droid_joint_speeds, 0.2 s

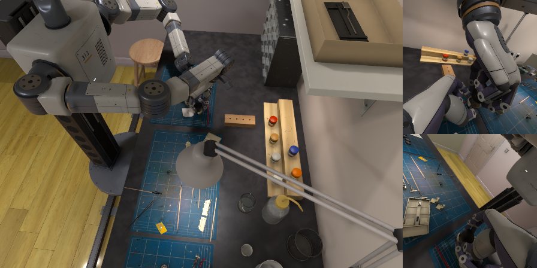R joints 84 -12 -96 49 105 -116 -150, 489 60 126, 0 0 -100, -82 -57 0, 27, tips 15 27 124, 24 68 125, 6 69 125, -10 43 56, -22 42 51. L joints 46 58 -79 117 17 -18 113, 488 71 92, 0 -84 -55, -100 0 0, 13, tips 13 -27 124, 15 -66 125, 7 -45 63, -10 -43 56, -22 -42 51. Torso joints 659. Base. Camera 657 -608 958, -12 53 -84, 97 23 0

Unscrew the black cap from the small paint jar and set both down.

[0.00, 0.00, 0.00, 0.00, 0.00, 0.00, 0.00, 0.87, 0.000, 0.000, 0.000, 0.000, 0.000, 0.000, 0.000, 0.000, 0.000, 0.000, 0.000, 0.000, 0.000, 0.000, 0.000, 0.00, 0.00, 0.00, 0.00, 0.00, 0.00, 0.00, 0.99, 0.000, 0.000, 0.000, 0.000, 0.000, 0.000, 0.000, 0.000, 0.000, 0.000, 0.000, 0.000, 0.000, 0.000, 0.000, 0.000, 0.000, 0.000, 0.00]
